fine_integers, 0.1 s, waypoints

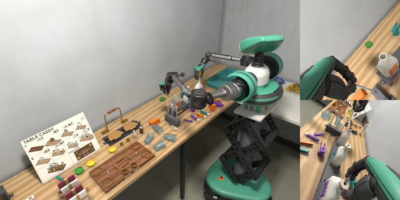R 543 -104 220, -2 3 -100, 26 96 2, 26, tips 15 23 125, 23 64 125, 7 64 125, -10 43 56, -22 42 51. L 523 341 266, 0 1 -100, -96 27 0, 3, tips 15 -37 124, 24 -50 125, 6 -59 126, -11 -42 56, -22 -41 51. Base. Camera -483 1370 1100, 65 -55 -52, -68 -73 -7
54339,-10366,22025,-4131,-30888,-350,2619,1531,2302,12470,2316,6441,12542,684,6401,12452,-1036,4259,5563,-2198,4195,5075,52311,34083,26643,-19008,24969,81,327,1528,-3665,12408,2352,-5037,12490,606,-5946,12591,-1051,-4240,5614,-2192,-4139,5122,0,0,0

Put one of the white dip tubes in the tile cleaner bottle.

54236,-10602,22653,-4140,-31048,-55,3795,1532,1976,12470,2310,7216,12545,684,7246,12554,-1032,4084,6246,-2191,4027,5755,52328,34074,26668,-19106,24925,-34,0,1392,-4609,12102,2343,-5044,12490,623,-4957,12170,-1072,-4265,5577,-2119,-4052,5202,44,-34,10
